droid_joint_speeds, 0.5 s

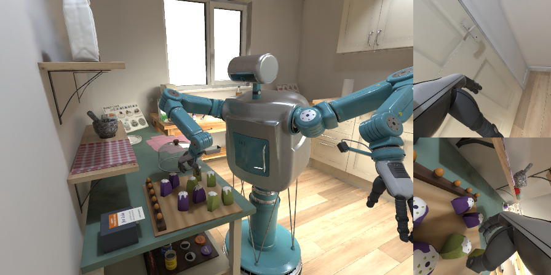R joints 121 13 -121 109 106 -103 154, 397 -161 112, -39 -12 -91, 28 -96 1, 59, tips 15 10 124, 24 84 126, 7 84 126. L joints 57 131 -55 134 71 -50 73, 349 531 210, 0 0 -100, -73 -68 0, 96, tips 15 12 123, 21 -106 124, 4 -106 125. Torso joints 177. Base. Camera 950 549 556, -65 -70 -30, -73 69 -2

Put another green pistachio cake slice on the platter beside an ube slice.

[0.04, -0.05, -0.06, -0.02, 0.04, 0.06, 0.00, 0.38, 0.000, 0.000, 0.000, 0.000, 0.000, 0.000, 0.000, 0.000, 0.000, 0.00, -0.01, -0.01, 0.00, -0.02, 0.00, 0.01, 0.00, 0.000, 0.000, 0.000, 0.000, 0.000, 0.000, 0.000, 0.000, 0.000, 0.004, 0.000, 0.000, 0.000]
